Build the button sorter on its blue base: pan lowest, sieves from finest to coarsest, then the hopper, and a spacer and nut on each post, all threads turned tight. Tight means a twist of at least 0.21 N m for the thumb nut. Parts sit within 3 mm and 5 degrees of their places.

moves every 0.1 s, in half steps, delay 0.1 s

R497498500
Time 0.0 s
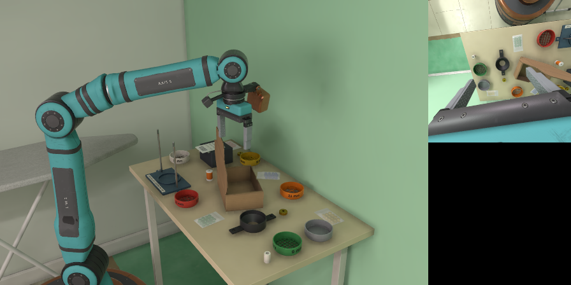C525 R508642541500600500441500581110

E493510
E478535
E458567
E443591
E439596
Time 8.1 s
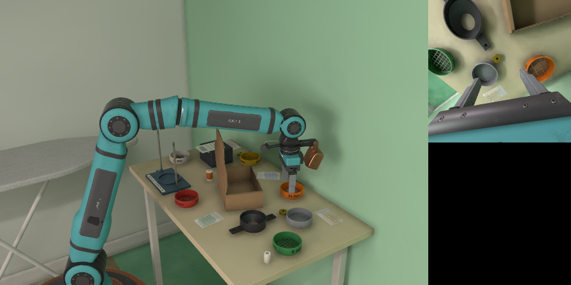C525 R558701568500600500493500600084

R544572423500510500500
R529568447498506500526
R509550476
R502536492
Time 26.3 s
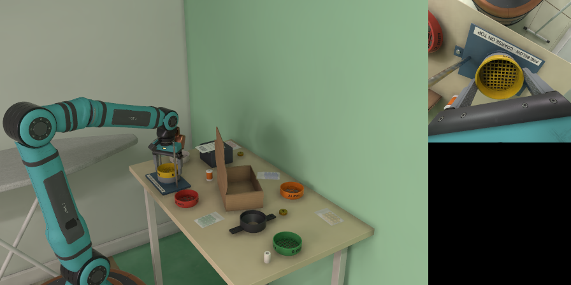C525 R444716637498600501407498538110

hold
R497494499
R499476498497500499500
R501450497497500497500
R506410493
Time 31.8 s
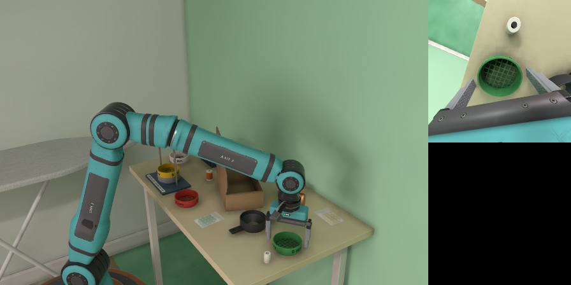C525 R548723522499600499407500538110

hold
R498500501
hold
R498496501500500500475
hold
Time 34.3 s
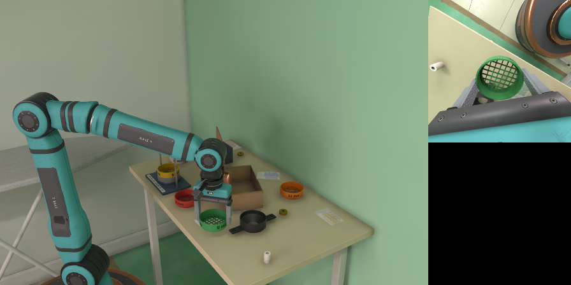C525 R484705533500600499405500531090

R378492609
R382492616
R387492618
R392492616502502499500
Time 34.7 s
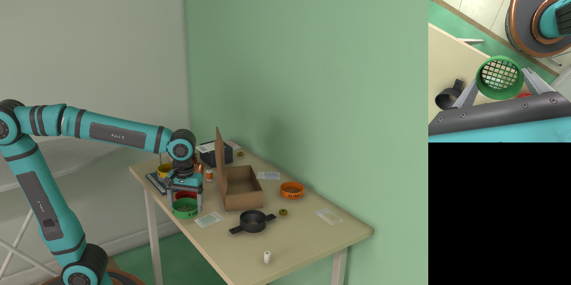C525 R462704553499600498405500531090

R396492609502500499500
R399492602503496501500
R405494594503500501500
R416494592503510501500
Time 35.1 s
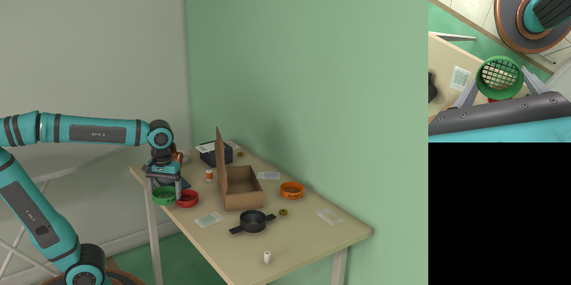C525 R446704570500600498405500530090

R426494590503520501500
R436496593503530501500
R445496598503540501500
R450496602503546501500
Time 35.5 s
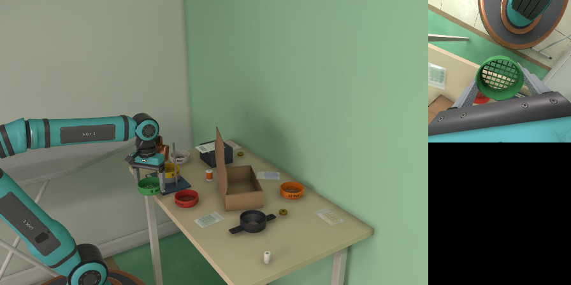C525 R430703588500600498409500542090

R462494616503548501500
R476494631501546502500
R504494644
R537492646501504502500
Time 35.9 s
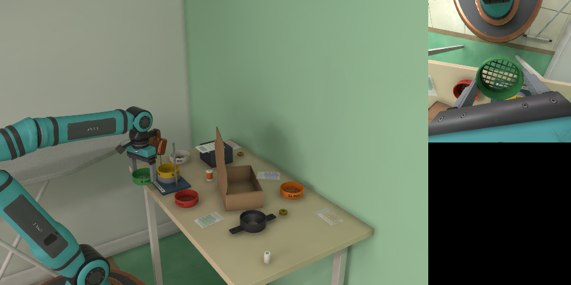C525 R424702608500600499425501566090

R565490635501476501500
R586490617503456500500
R585496588503450500500
R571502560502456499500
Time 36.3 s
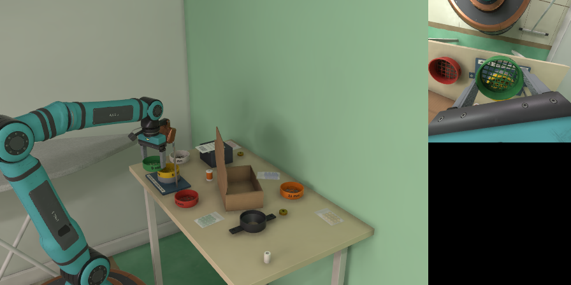C525 R436701631499600499416500554090

R546508536502468499500
R521516516
R507518506
R500514500
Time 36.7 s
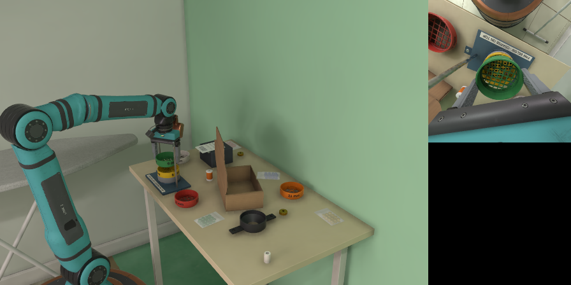C525 R443703637499600499407499538090

R499508498
hold
R499500498
hold
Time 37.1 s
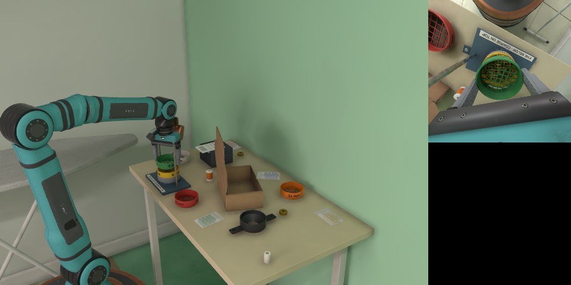C525 R444705637499600500407499538090

hold
hold
hold
R501498497
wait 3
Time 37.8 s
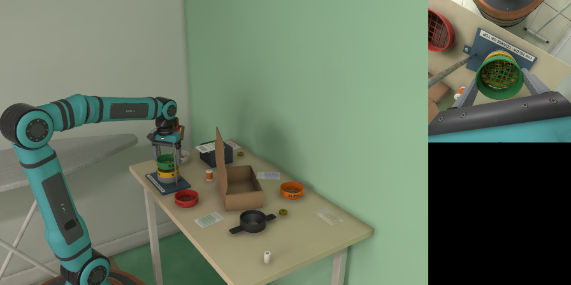C525 R444705637499600500407499538090

R497504499
R497510499
R497516499
R499516498
R499514498
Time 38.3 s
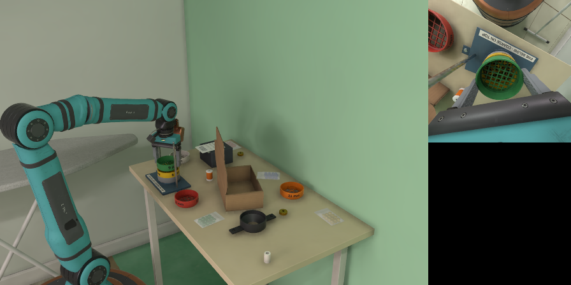C525 R444708637499600499407499538090

R499512498
R499508498
R499506498
hold
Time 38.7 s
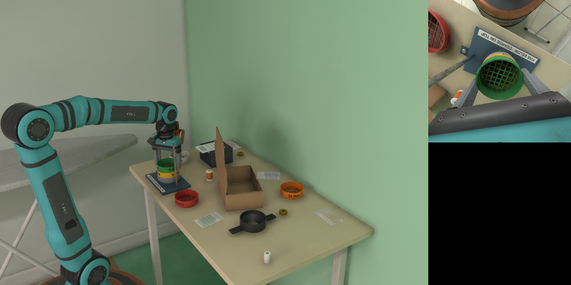C525 R444710637499600499407499538090

R497500499
hold
hold
R499500498500500500520
hold
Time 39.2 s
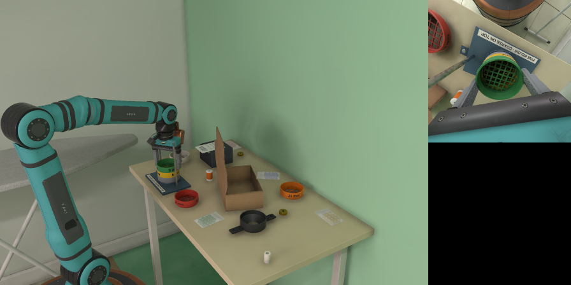C525 R444710637499600499407500538102

hold
hold
R499486498
R502464499
R514434492500496500500
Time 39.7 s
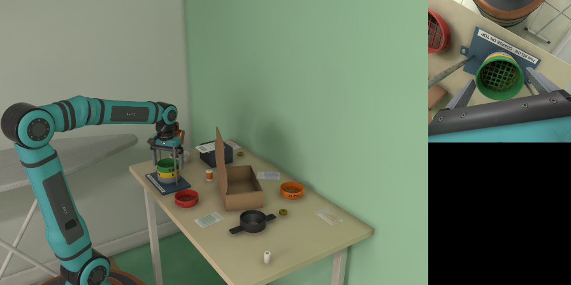C525 R444709637499600499407500538110

R532406483500494500500
R545398462500492500500
R550408442500494500500
R552436410
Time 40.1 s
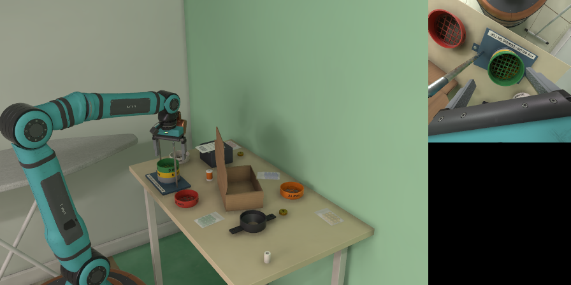C525 R450694633499600499406499534110

R552464379500502500500
R549496364499508498500
R543528372499510498500
R536566390497510499500
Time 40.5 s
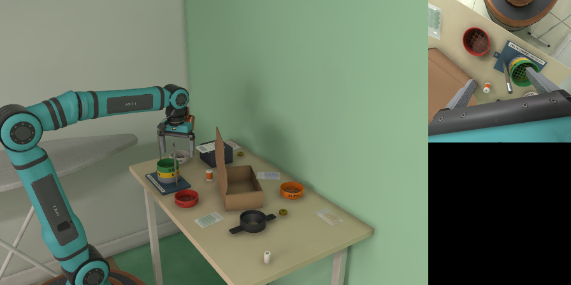C525 R459688613499600500407499536110

R528604407
R520618427497504499500
R511610450
R503584472
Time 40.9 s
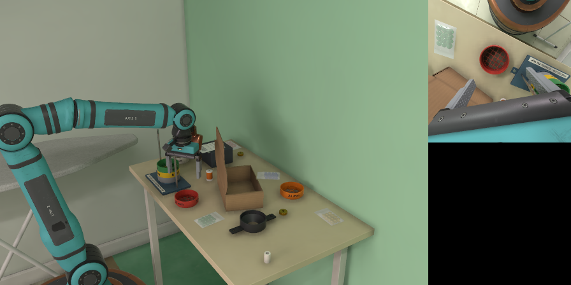C525 R464705597499600500408499540110

R500558489
R498534496
R499518498
R499508498
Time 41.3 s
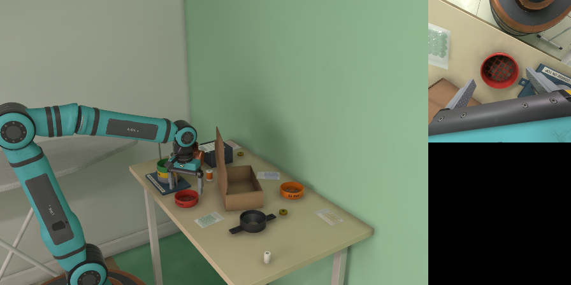C525 R464716595499600499408500540110

hold
hold
hold
R497510499
R497524499
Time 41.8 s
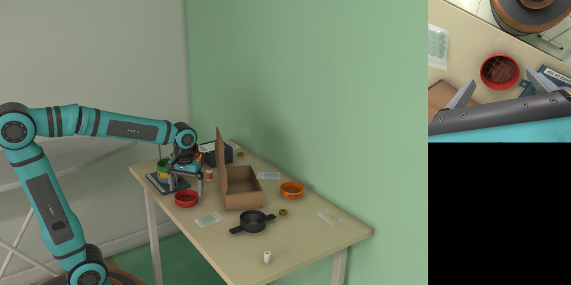C525 R465717595499600499408500540110

R497534499
R497534499
R497526499
R497516499
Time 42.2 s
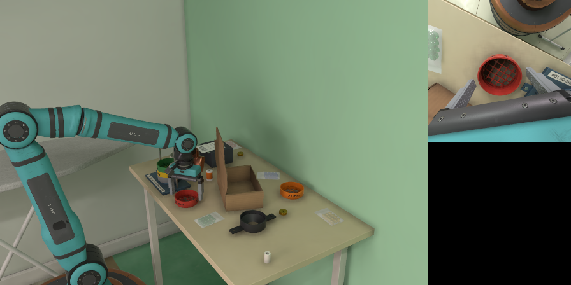C525 R464723595499600499408500540110

R500506500
hold
hold
R497498499500500500475
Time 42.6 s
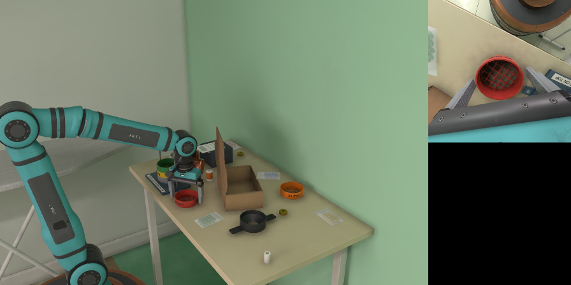C525 R464724595499600499408500540110

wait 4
R499498498500500500493
R499498498500500500504
hold
hold
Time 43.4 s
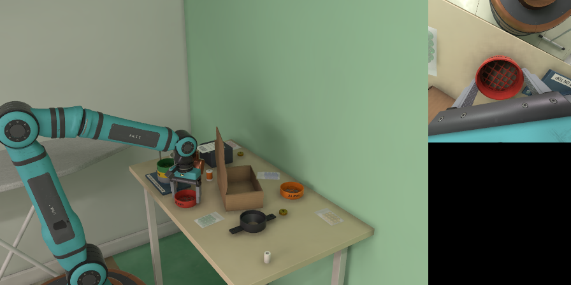C525 R464724595499600499408500540091

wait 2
R498478501
R496452502500504500500
R486410504500514500500
R474380505500528500500
R459358511500540500500
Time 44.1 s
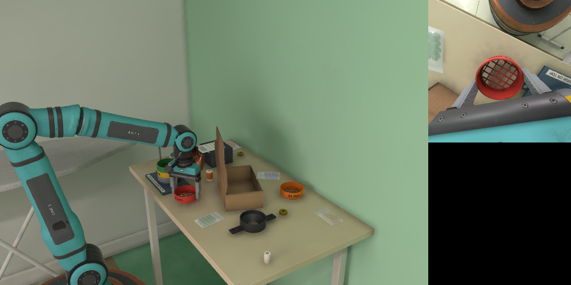C525 R463714595499600499410500544091

R450356517500544500500
R440372528500542500500
R434396538500534500500
R419432556500522500500
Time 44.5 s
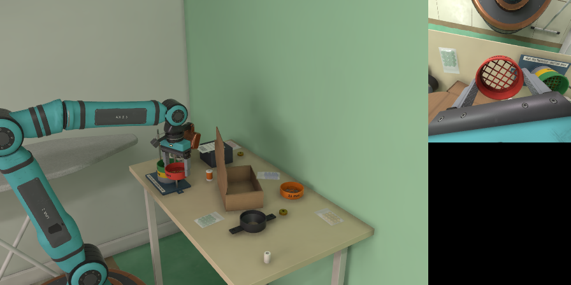C525 R454690599500600499425500566091

R410462577500512500500
R414490601501502501500
R430506619501496501500
R457518623501486501500
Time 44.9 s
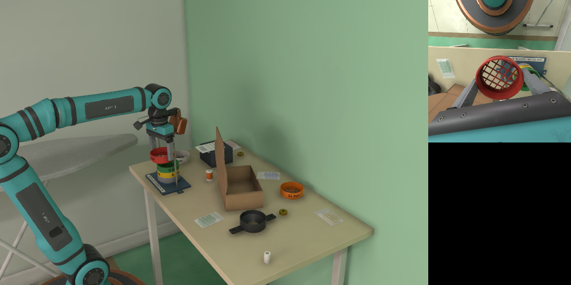C525 R440684613500600499430501571091

R483528619501476501500
R515538597503460503500
R537550572503448503500
R544552544501448502500
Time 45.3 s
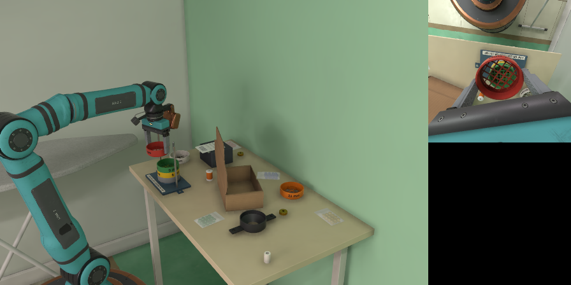C525 R438689633500600499419500558091

R536548522500460500500
R520538508502478499500
R509530500502490499500
R501518497
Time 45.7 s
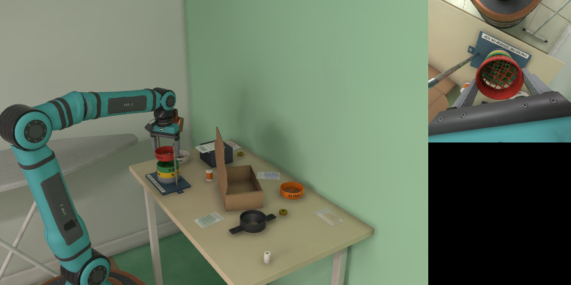C525 R444697637499600499408500538091

R499510498
hold
hold
hold
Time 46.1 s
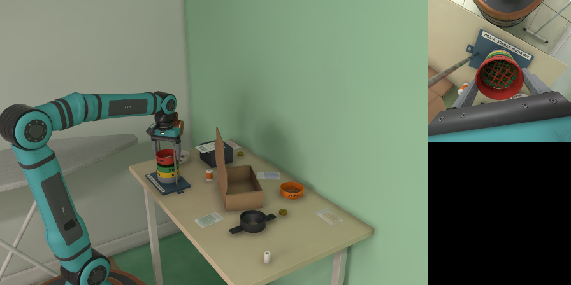C525 R444699637499600499407500538091

R500504500
R500510500
R500516500
R499516498
R499514498
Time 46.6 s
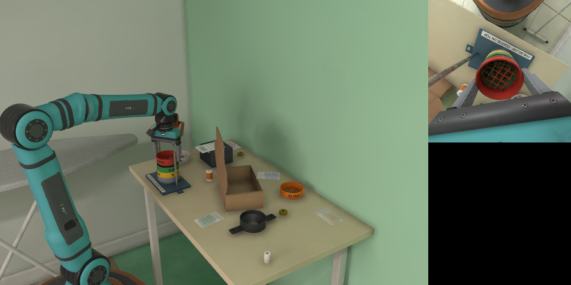C525 R444702637499600499407500538091

R499512498
R497508499
R497506499
hold
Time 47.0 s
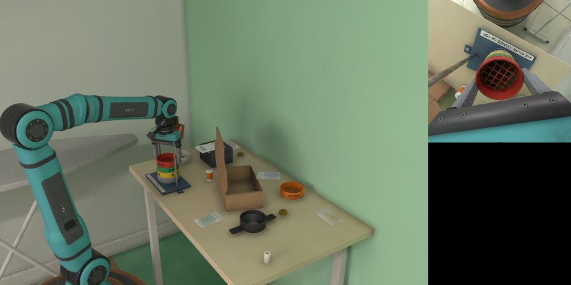C525 R444704637499600499407500538091

hold
R499500498500500500519
hold
R499500498
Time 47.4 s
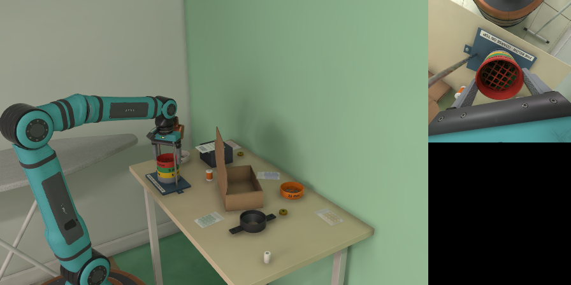C525 R444704637499600499407500538110

hold
R500488500
R498468501
R498438512500490500500
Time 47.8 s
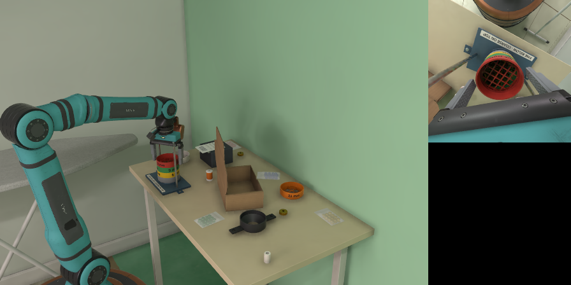C525 R444703637499600499407500538110

R499410529500474500500
R496408560500458500500
R489430592500448500500
R488470621500442500500
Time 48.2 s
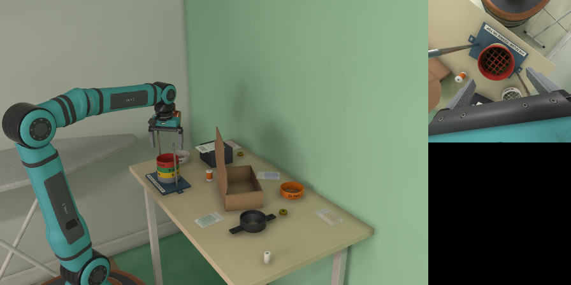C525 R443688646500600499402500517110

R498510638500438502500
R512546640502438502500
R526572634502436502500
R533590618502440500500
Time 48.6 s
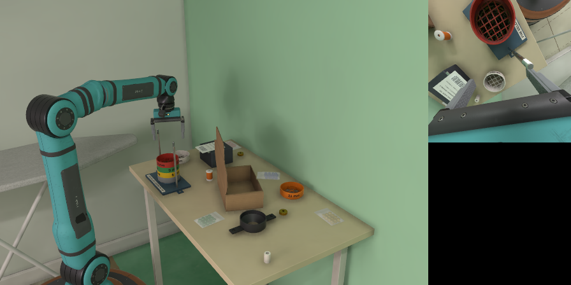C525 R445694671499600499402499479110

R538600602502446500500
R535598576502460501500
R526580547502474501500
R514558522502486501500
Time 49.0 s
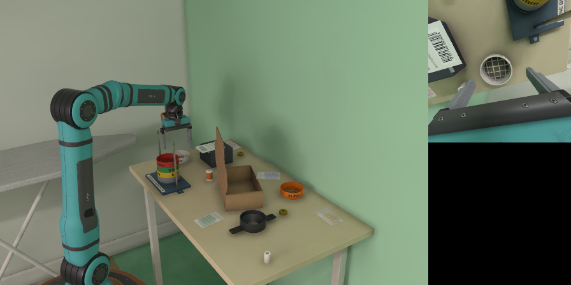C525 R451711686499600499412499453110

R505538507
R500524500
R501514498501500498500
R499506497
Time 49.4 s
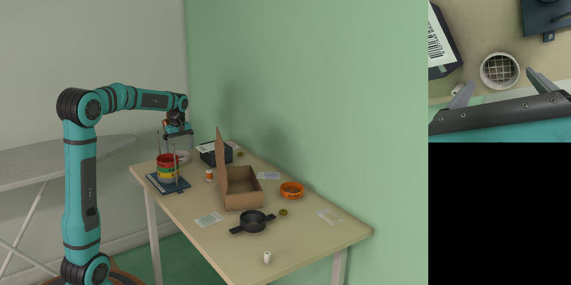C525 R452717687499600499413499451110

hold
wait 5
R502496497
hold
hold
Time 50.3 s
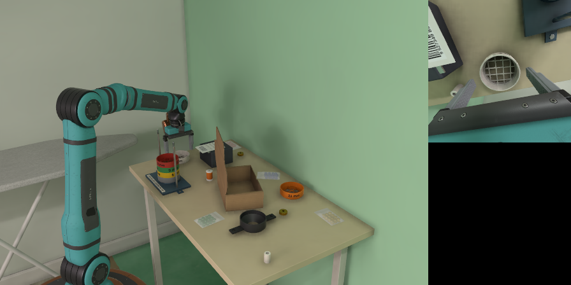C525 R452717687500600499413499451110

R499498497
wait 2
R499508497
R497520496
R497532496
R497534496
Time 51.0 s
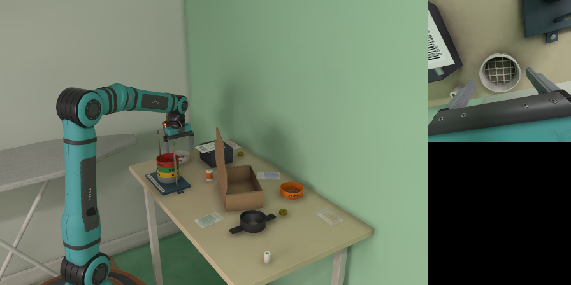C525 R452720687500600499413499451110

R499526497
R499514497
R501504498
R499500497
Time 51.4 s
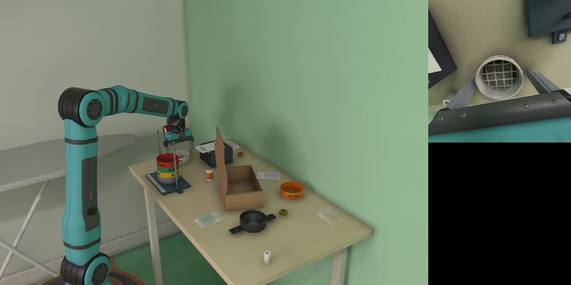C525 R452724687500600499413499451110

hold
R499498497500500500475
hold
hold
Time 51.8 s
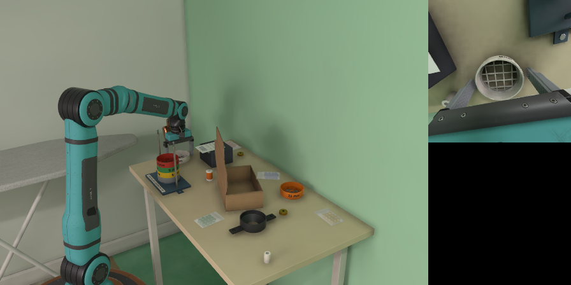C525 R452724687500600499413499451091

hold
hold
R499496497500500500494
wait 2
R499478497
R499456490502502501500
R494424467502510501500
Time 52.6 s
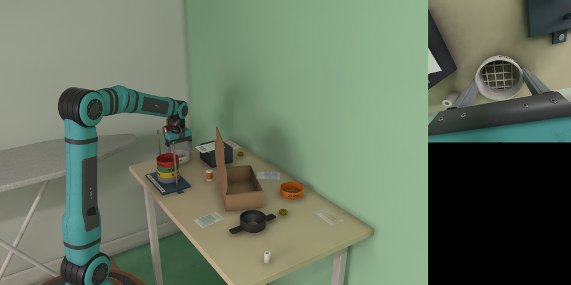C525 R452722686500600499413499451090

R490402440500518500500
R497394412500528500500
R509398393500534500500
R521410378500540500500
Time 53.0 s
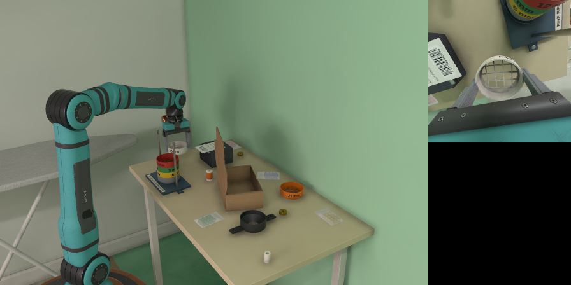C525 R451704673499600500406499465090

R527418373498546499500
R514430373498554499500
R494444375498562500500
R463464390498572500500
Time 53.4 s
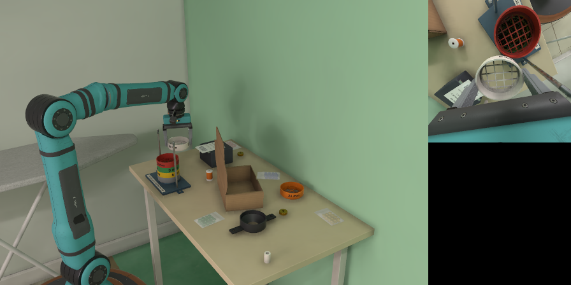C525 R454692651499600500400499496090

R442482408498576500500
R445498436498562498500
R459510459498542498500
R480518481498520501500
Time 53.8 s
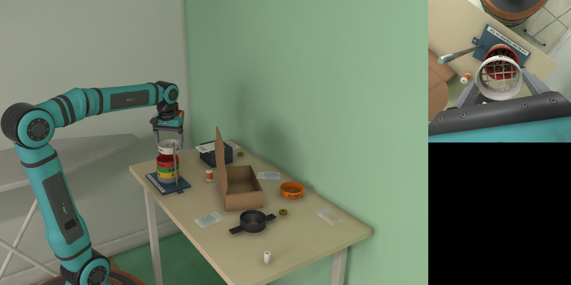C525 R445690638500600500406500534090

R491520493
R497516497
R497508499
R499502498
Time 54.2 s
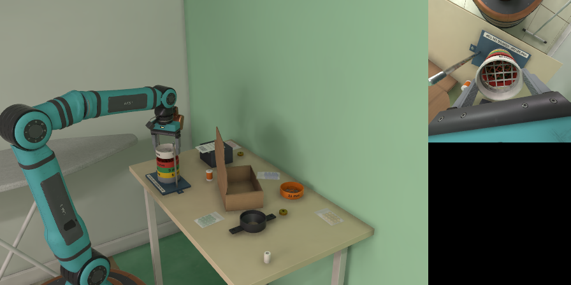C525 R444694637499600499407499538090

hold
R499498498
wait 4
R497500499
hold
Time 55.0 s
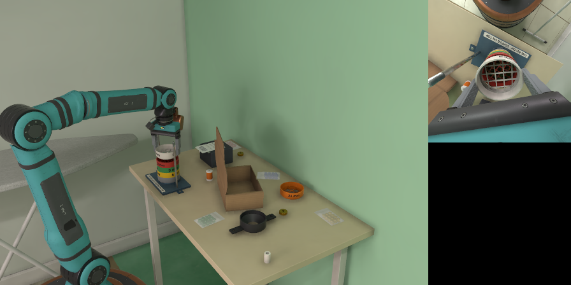C525 R444694637499600499407499538090

hold
hold
R500502500
R500508500
R500514500
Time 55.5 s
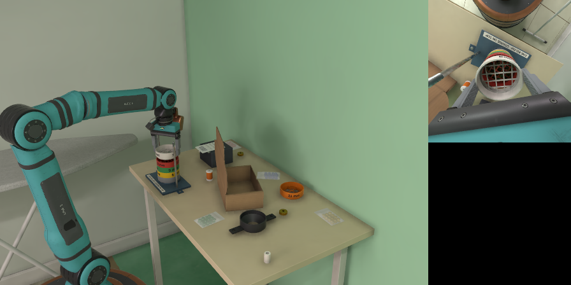C525 R444695637499600499407499538090

R497516499
R497516499
R497514499
R499508498
